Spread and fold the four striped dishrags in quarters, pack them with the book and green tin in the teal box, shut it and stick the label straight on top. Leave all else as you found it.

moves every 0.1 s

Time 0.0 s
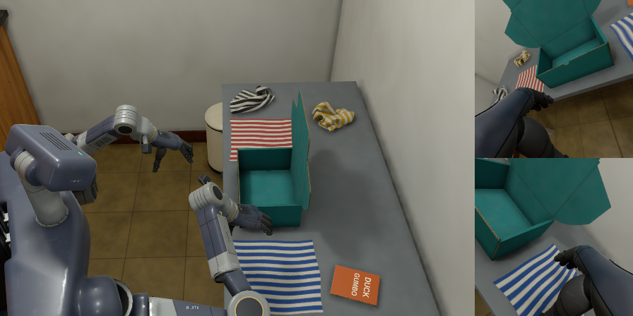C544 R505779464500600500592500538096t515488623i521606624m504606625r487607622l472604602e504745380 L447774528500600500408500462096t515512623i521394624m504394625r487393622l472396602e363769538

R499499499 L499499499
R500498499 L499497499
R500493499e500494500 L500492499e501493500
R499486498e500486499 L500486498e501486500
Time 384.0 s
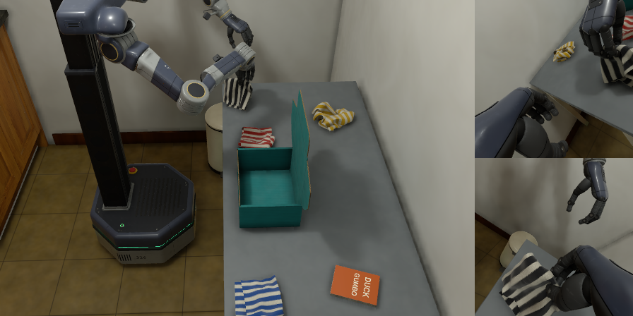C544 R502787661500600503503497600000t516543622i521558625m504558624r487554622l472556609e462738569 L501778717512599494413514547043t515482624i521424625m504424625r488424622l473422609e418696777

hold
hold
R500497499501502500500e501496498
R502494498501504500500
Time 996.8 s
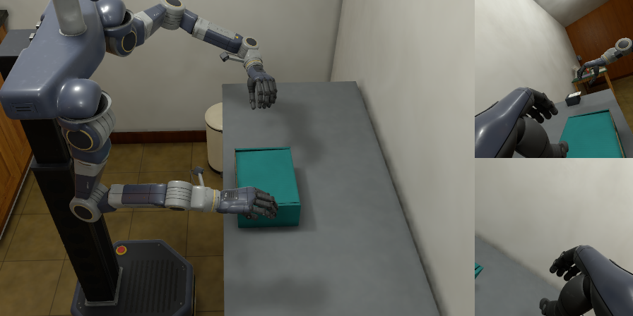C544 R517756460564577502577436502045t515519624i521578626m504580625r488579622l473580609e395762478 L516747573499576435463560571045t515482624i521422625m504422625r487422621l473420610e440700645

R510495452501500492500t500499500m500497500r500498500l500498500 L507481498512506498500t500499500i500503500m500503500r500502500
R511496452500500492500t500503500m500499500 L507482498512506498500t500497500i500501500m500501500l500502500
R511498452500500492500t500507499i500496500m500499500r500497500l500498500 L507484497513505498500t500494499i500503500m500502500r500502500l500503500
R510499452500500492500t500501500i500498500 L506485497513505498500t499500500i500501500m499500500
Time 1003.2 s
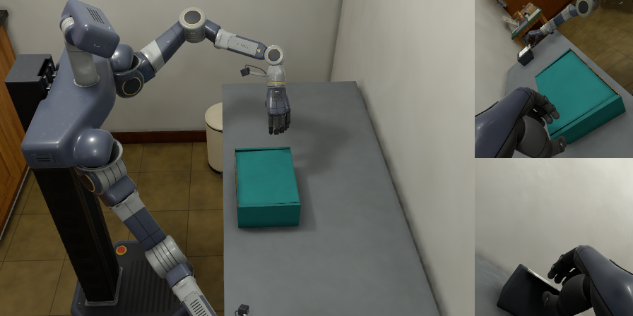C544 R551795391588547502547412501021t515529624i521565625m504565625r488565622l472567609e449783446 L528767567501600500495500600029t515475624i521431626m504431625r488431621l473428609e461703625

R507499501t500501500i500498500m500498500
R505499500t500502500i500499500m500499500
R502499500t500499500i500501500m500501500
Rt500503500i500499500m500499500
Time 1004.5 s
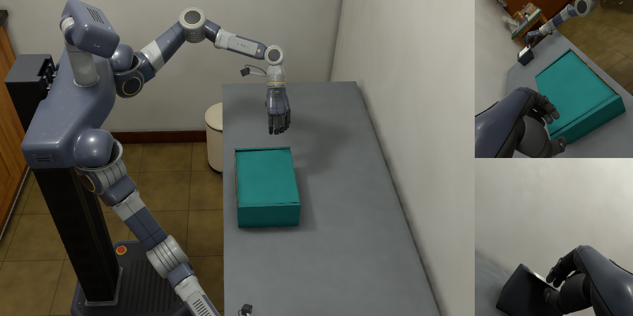C544 R553794391588548502548412501007t515536624i521557626m504558625r488555622l472557609e450783446 L528767567501600500495500600029t515475624i521431626m504431625r488431621l473428609e461703625

Rt500503500i500495500m500495500r500499499l500496500
Rt500504500i500495500m500495500r500500499
R498500500t500505500i500499500m500499500
Rt500506500
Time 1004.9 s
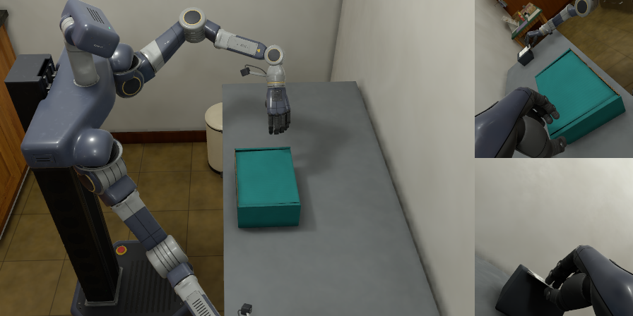C544 R552794391588547502547412501002t515537625i521554626m504554626r488553621l472553609e449783446 L528767567501600500495500600029t515475624i521431626m504431625r488431621l473428609e461703625

Rt500504499i500496499m500498499l500496500
Rt501507497i500492497m500495498
Rt501511495i499489496m500493497r500499500
Rt501513495
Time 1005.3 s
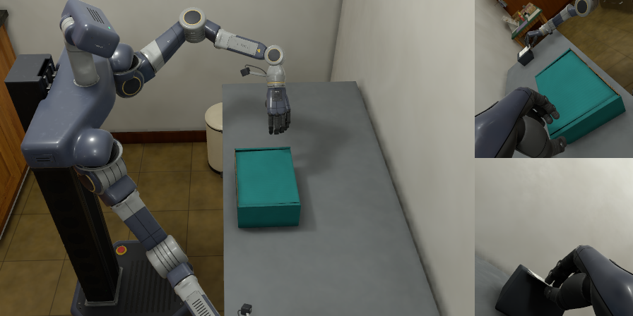C544 R552794391588547502547412501000t515539624i521554626m504554626r488553621l472550609e450783446 L528768567501600500495500600029t515475624i521431626m504431625r488431621l473428609e461703625

hold
Ri499490496r500498499
hold
R499500500
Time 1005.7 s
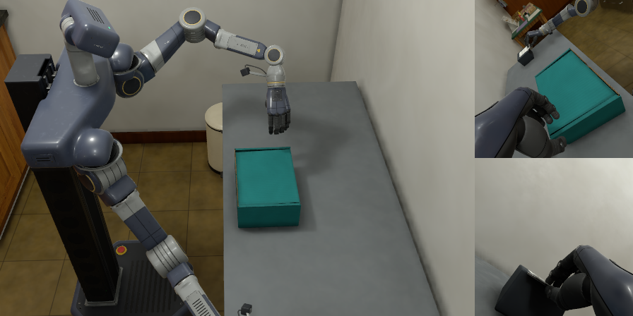C544 R552794391588547502547412501000t515540624i520553626m503554626r487552621l472549609e450783446 L528768567501600500495500600029t515475624i521431626m504431625r488431621l473428609e461703625

Rm501494497
R500499500500500500500
R500497500
R500496500
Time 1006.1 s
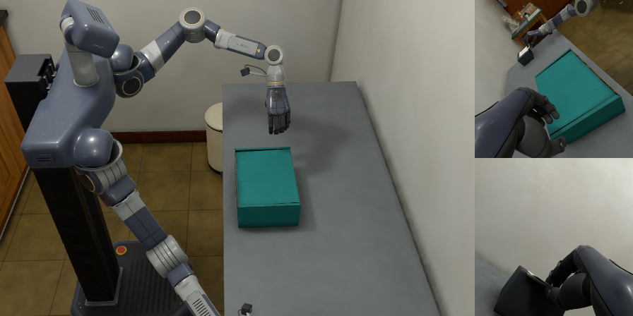C544 R553793391588547502547412502000t515540624i520553626m504553625r487552621l472549609e450783446 L528768567501600500495500600029t515475624i521431626m504431625r488431621l473428609e461703625

R500495500
R500495500
R500495500
R500494500
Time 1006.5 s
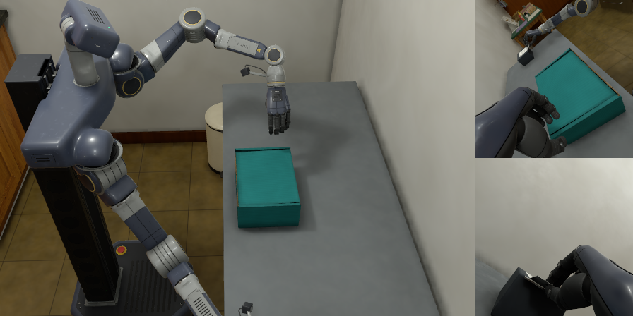C544 R553791391588547502547412501000t515541624i520552625m504552625r487552621l472549609e450783446 L528768567501600500495500600029t515475624i521431626m504431625r488431621l473428609e461703625

R500493500
R500493500501500500500
R500494501
R500495501500500501500
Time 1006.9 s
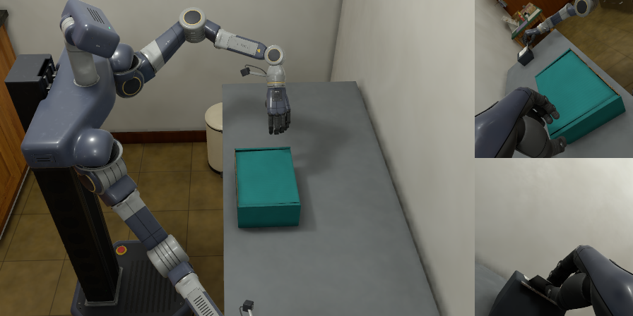C544 R554789391588547502547412501000t515541624i520552625m504552625r487551621l472549609e450783446 L528768567501600500495500600029t515475624i521431626m504431625r488431621l473428609e461703625

R500495501
R500495500
R500495500
R500496501
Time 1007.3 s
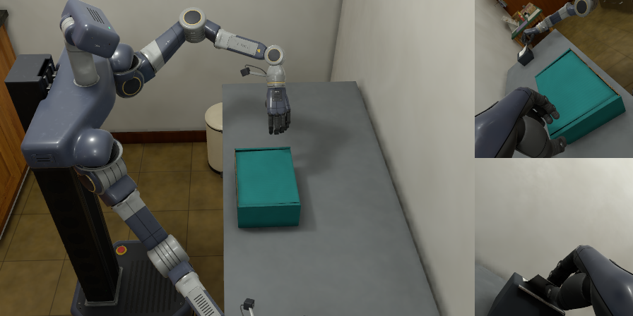C544 R554787391588548502548412501000t515541624i520552625m504552625r487551621l472549609e450782446 L528768567501600500495500600029t515475624i521431626m504431625r488431621l473428609e461703625

R500497501
R499498500
hold
hold
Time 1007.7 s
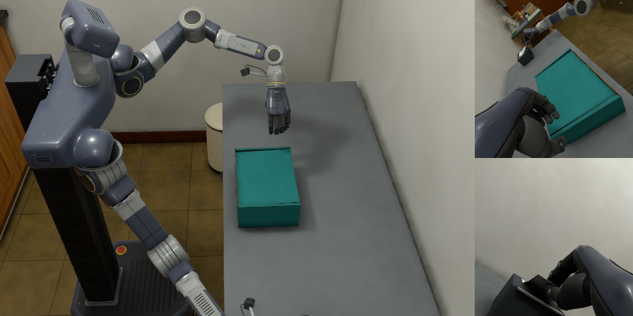C544 R554787391588548502548412501000t515541624i520552625m504552625r487551621l472549609e450782446 L528768567501600500495500600029t515475624i521431626m504431625r488431621l473428609e461703625

R499498501500500501500
R499497501
R500496501
R500494501
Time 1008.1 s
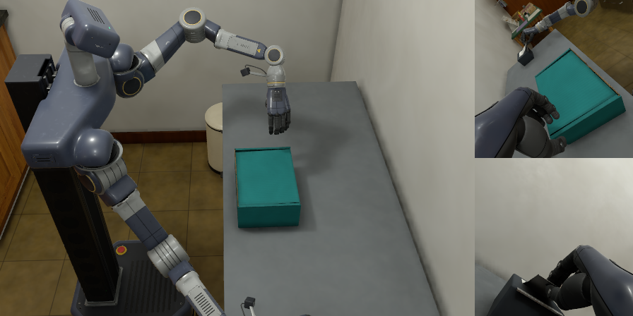C544 R555786391587549502549413501000t515541624i520552625m504552625r487551621l472549609e450782446 L528768567501600500495500600029t515475624i521431626m504431625r488431621l473428609e461703625

R500493501t501509497i500493497
R501492501499500501500
R501492501
R501491501500500501500
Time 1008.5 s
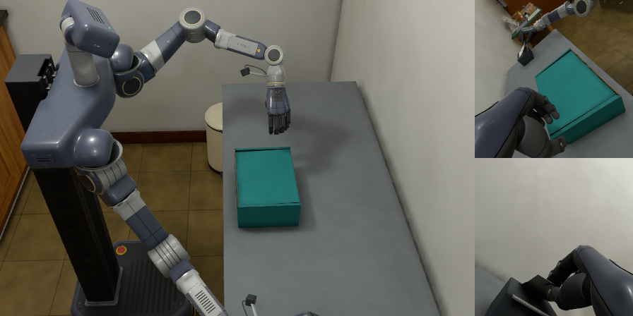C544 R555783391587550502550413502000t515541624i521552625m504552625r487551621l472549609e451782446 L528768567501600500495500600029t515475624i521431626m504431625r488431621l473428609e461703625

R501492501
R502491500
R502491500
R501491501
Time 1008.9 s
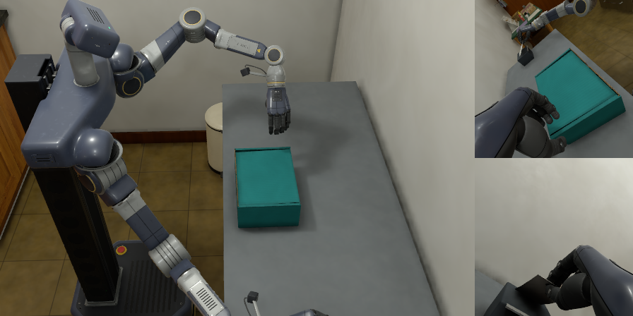C544 R556780391586551502551414501000t515541624i521552625m504552625r487551621l472549609e452781446 L528768567501600500495500600029t515475624i521431626m504431625r488431621l473428609e461703625

R501491501
R502491501
R502492501
R501492501
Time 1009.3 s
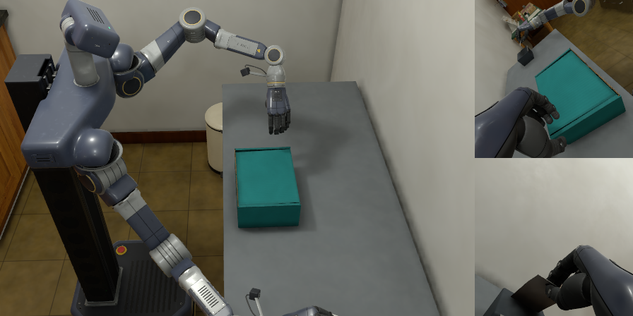C544 R558776391586551502551414501000t515541624i521552625m504552625r487551621l472549609e452780445 L528768567501600500495500600029t515475624i521431626m504431625r488431621l473428609e461703625

R501491500
R501491500
R500491500
R499491501
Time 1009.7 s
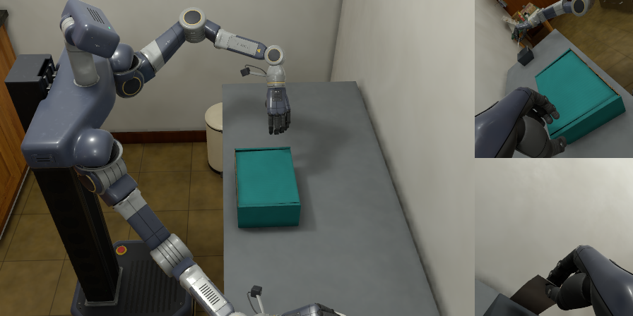C544 R558773391586551502551414501000t515541624i521552625m504552625r487551621l472549609e453780445 L528768567501600500495500600029t515475624i521431626m504431625r488431621l473428609e461703625

R499491501
R500491501
R500491500
R499492500
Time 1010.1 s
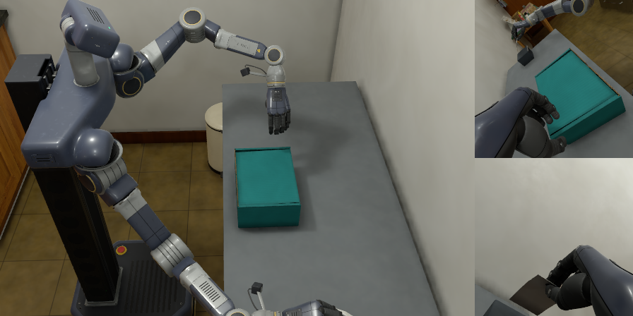C544 R559770391586551502551414501000t515541624i521552625m504552625r487551621l472549609e454779445 L528768567501600500495500600029t515475624i521431626m504431625r488431621l473428609e461703625

R499493500
R499494501
R499496501
R499497501
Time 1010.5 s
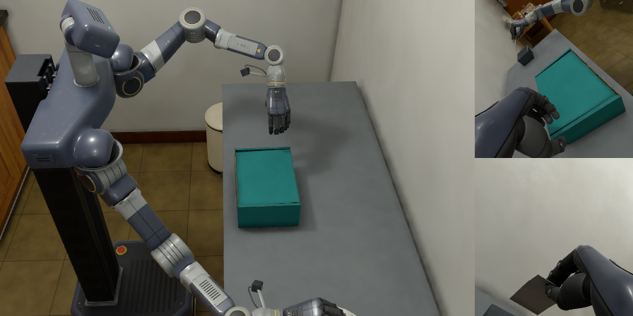C544 R559767391586551502551414501000t515541624i521552625m504552625r487551621l472549609e454779444 L528768567501600500495500600029t515475624i521431626m504431625r488431621l473428609e461703625

hold
hold
hold
R497497504
R496495507
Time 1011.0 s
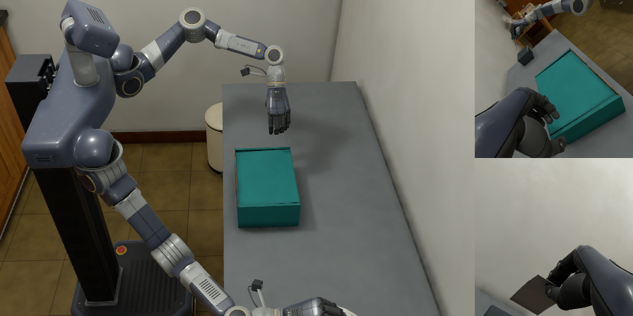C544 R559767391586551502551414501000t515541624i521552625m504552625r487551621l472549609e454779445 L528768567501600500495500600029t515475624i521431626m504431625r488431621l473428609e461703625

R496494510
R495493512
R493492514500500501500
R492491517
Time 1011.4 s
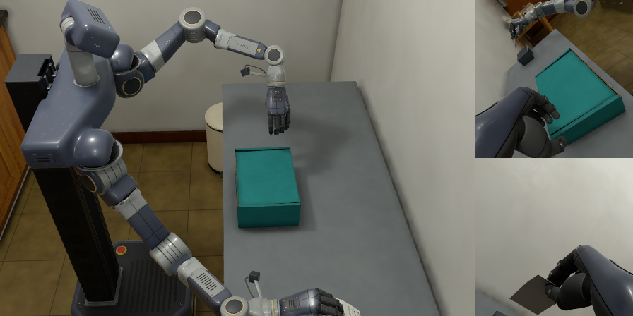C544 R557764396586551502551414501000t515541624i521552625m504552625r487551621l472549609e452782448 L528768567501600500495500600029t515475624i521431626m504431625r488431621l473428609e461703625

R491490519
R491489521500500501500
R490489524
R489490527
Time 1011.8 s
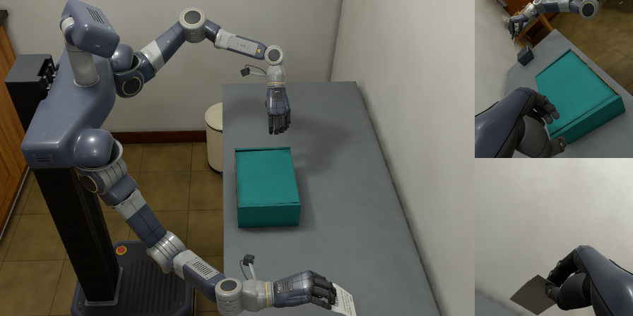C544 R553760406585552502552415501000t515541624i521552625m504552625r487551621l472549609e448787453 L528768567501600500495500600029t515475624i521431626m504431625r488431621l473428609e461703625

R488493529
R487495530500499501500
R487496531
R487496531500500501500
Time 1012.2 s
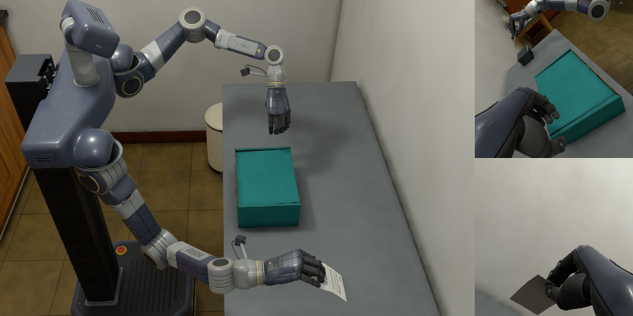C544 R548758419585553502553415501000t515541624i521552625m504552625r487551621l472549609e442792459 L528768567501600500495500600029t515475624i521431626m504431625r488431621l473428609e461703625

R487497531
R486497531
R486497531500499501500
R486498531
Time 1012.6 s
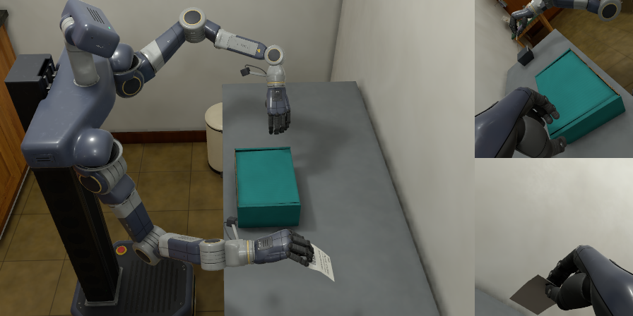C544 R542756433584554502554416501000t515541624i521552625m504552625r487551621l472549609e435796465 L528768567501600500495500600029t515475624i521431626m504431625r488431621l473428609e461703625

R486498531
R487498532
R487498532500500501500
R487499532
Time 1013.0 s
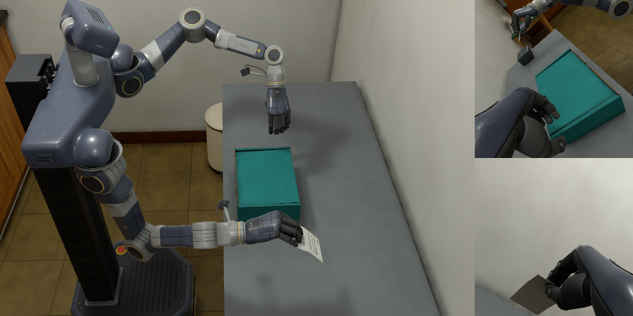C544 R537756447583555502555417502000t515541624i521552625m504552625r487551621l472549609e427799470 L528768567501600500495500600029t515475624i521431626m504431625r488431621l473428609e461703625

R487499532
R487499531
R488499531500499501500
R488499532
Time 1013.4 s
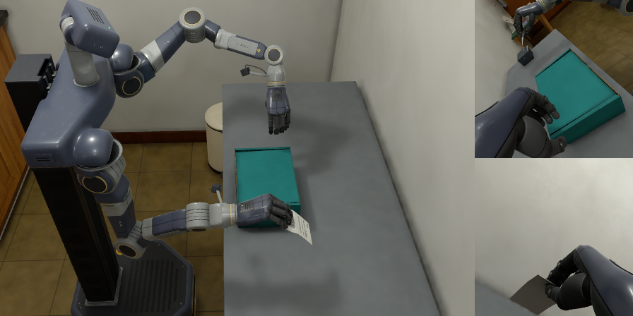C544 R531756462583556502556417502000t515541624i521552625m504552625r487551621l472549609e419800474 L528768567501600500495500600029t515475624i521431626m504431625r488431621l473428609e461704625

R489499532
R490500532
R490500533
R490500533
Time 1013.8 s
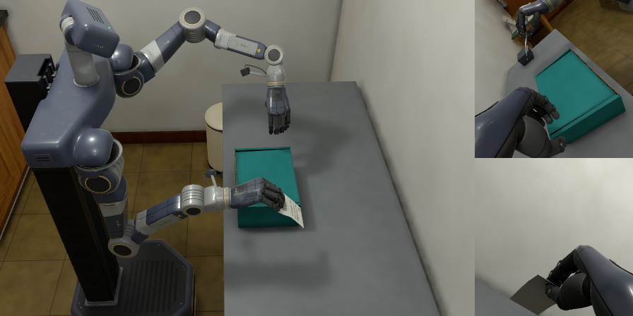C544 R527756476583556503556417502000t515541624i521552625m504552625r487551621l472549609e413801475 L528768567501600500495500600029t515475624i521431626m504431625r488431621l473428609e461704625

R491500533500500499500
R491501532
R491501532500499499500
R491501533
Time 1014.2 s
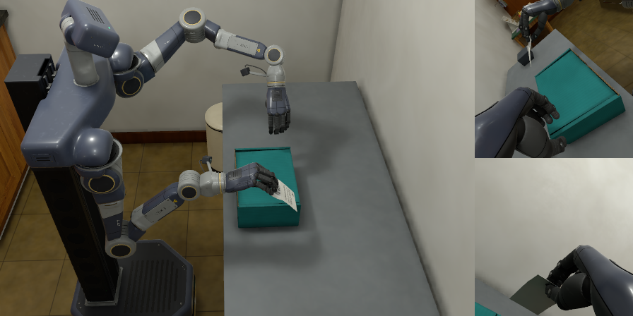C544 R524756491583555503555417502000t515541624i521552625m504552625r487551621l472549609e409801474 L528768567501600500495500600029t515475624i521431626m504431625r488431621l473428609e461704625

R492502533500500499500
R492502532
R492502532500500498500
R491503531
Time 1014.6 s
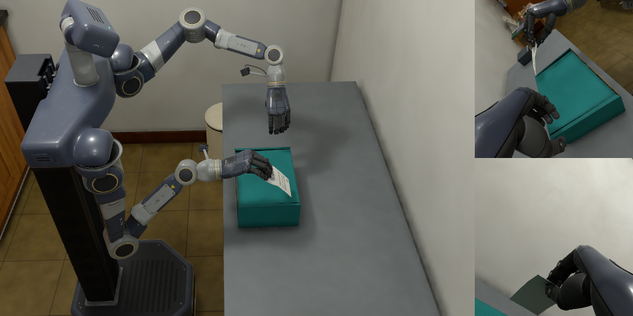C544 R521757506584553503553416502000t515541624i521552625m504552625r487551621l472549609e410801474 L528768567501600500495500600029t515475624i521431626m504431625r488431621l473428609e461704625

R491503530500500498500
R492503527501500498500
R492505524501500497500
R492506522500500496500
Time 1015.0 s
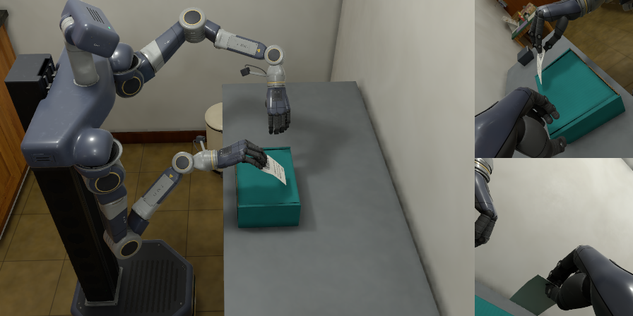C544 R517759519586550503550414502000t515541624i521552625m504552625r487551621l472549609e411801474 L528768568501600500495500600029t515475624i521431626m504431625r488431621l473428609e461704625

R493508519500500494500
R493509516500500493500
R494510513500499494500
R495509511501499495500
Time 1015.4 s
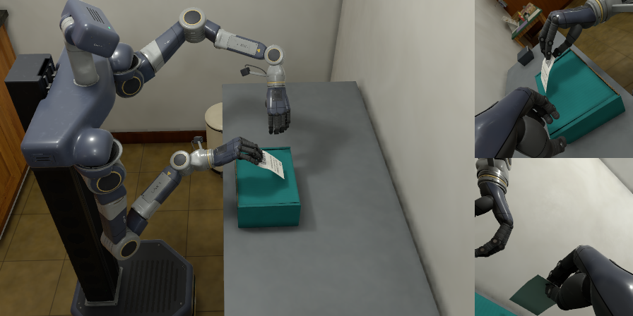C544 R515762527590542504542409502000t515541624i521552625m504552625r487551621l472549609e409801472 L528768568501600500495500600029t515475624i521431626m504431625r488431621l473428609e461704625

R496506509501500495500
R496504506500500496500
hold
hold
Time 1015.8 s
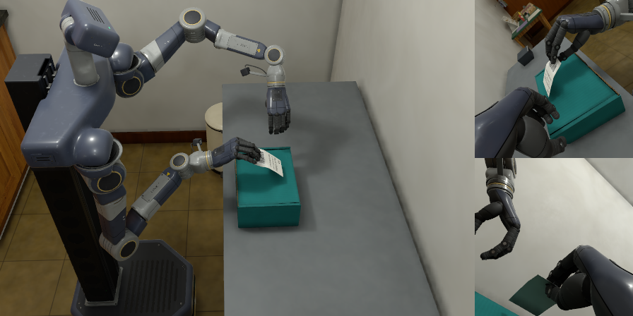C544 R514764530593537504537407502000t515541624i521552625m504552625r487551621l472549609e409801472 L528768568501600500495500600029t515475624i521431626m504431625r488431621l473428609e461704625

R499500499
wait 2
R500500499
R500501499
R500501499500501500500
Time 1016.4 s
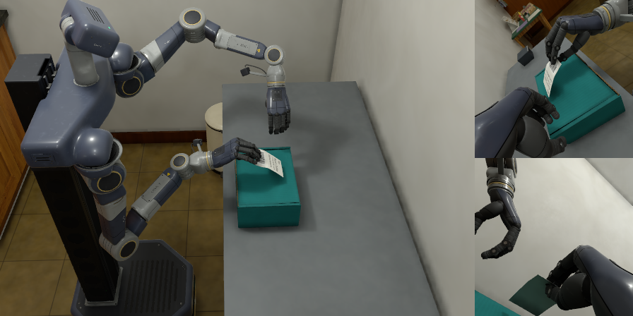C544 R514765530593538504538407502000t515541624i521552625m504552625r487551621l472549609e409801472 L528768568501600500495500600029t515475624i521431626m504431625r488431621l473428609e461704625

R500502499
R500503499t500508497i500493498
R500503499501501500500
R501504499
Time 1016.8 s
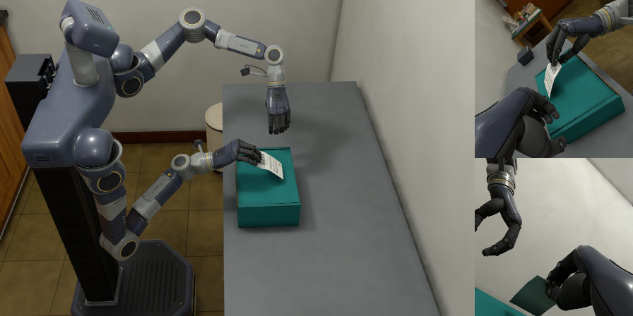C544 R515766530593538503538407501000t515541624i521551626m504552625r487551621l472549609e409801472 L528768567501600500495500600029t515475624i521431626m504431625r488431621l473428609e461704625

R500505499500501500500
R500505499
R499505499
R499505499
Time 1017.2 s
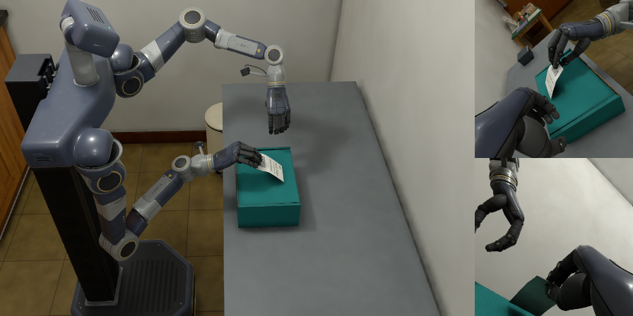C544 R515769529593538502538407501000t515540624i521551626m504552625r487551621l472549609e408801472 L528768568501600500495500600029t515475624i521431626m504431625r488431621l473428609e461704625

R500505499
R500506499
R499506499
R498505499
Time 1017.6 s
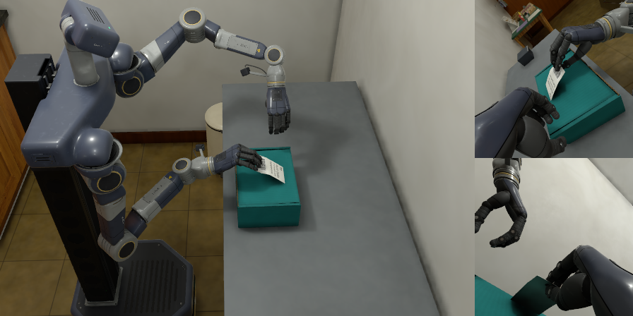C544 R515772529593538502538407501000t515540624i521551626m504552625r487551621l472549609e408801471 L528768568501600500495500600029t515475624i521431626m504431625r488431621l473428609e461704625

R497504499
R496504500
R495504500
R495504499500500501500
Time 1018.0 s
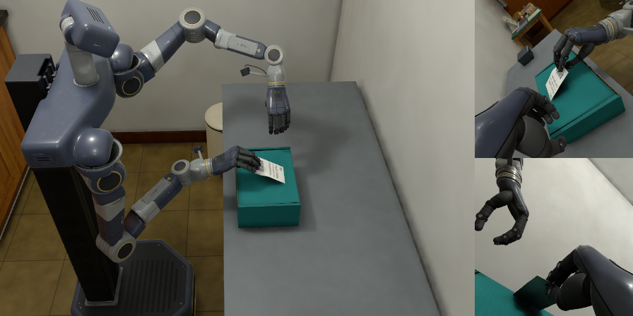C544 R514774529592538502538407501000t515540624i521551626m504552625r487551621l472549609e407801470 L528768568501600500495500600029t515475624i521431626m504431625r488431621l473428609e461704625

R496505499
R496505499500500501500
R496505500500500501500
R496504500500500501500
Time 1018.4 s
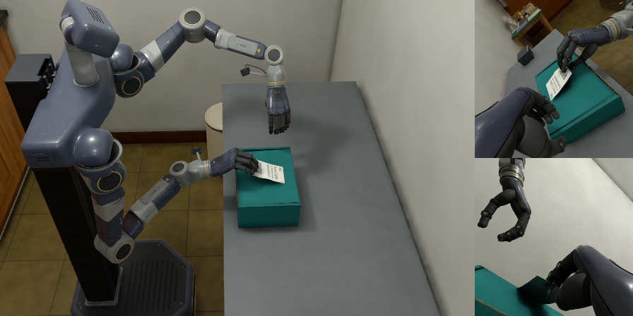C544 R512776530592540502540408501000t515540624i521551626m504552625r487551621l472549609e405800470 L528768567501600500495500600029t515475624i521431626m504431625r488431621l473428609e461704625

R496504499500500501500
R497504499500500502500
R497505499500500502500
R497505499500500502500
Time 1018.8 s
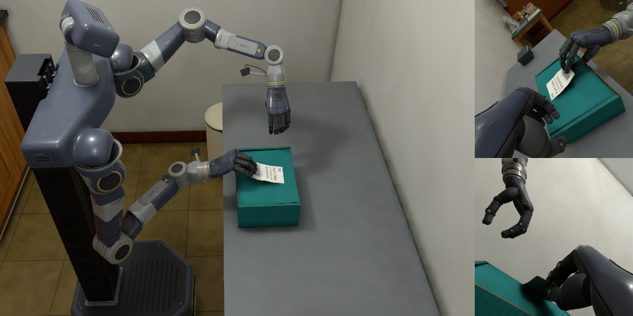C544 R511779529591542502542409501000t515540624i521551626m504552625r487551621l472549609e404800469 L528768568501600500495500600029t515475624i521431626m504431625r488431621l473428609e461704625

R497504499500500502500
R498503499500500502500
R498504499500500502500
R498503499500500502500
